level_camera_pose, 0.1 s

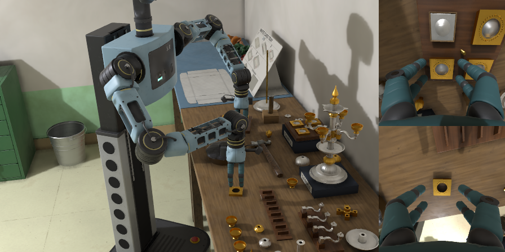R 112 902 1374, 0 100 0, -12 0 -99, 60, tips 19 -38 131, 19 38 131, -19 38 131, -19 -38 131. L 181 929 1869, 0 100 0, 18 0 98, 57, tips 19 37 131, 19 -37 131, -19 -37 131, -19 36 131. Base. Camera 967, -3 45 89, 100 6 0
R528725594500600500488500401060t500500500i500500500m500500500r500500500 L545732717500600500518500598057t500500500i500500500m500500500r500500500 B500500500

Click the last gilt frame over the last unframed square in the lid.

L545731717500600500518500598057m500501500
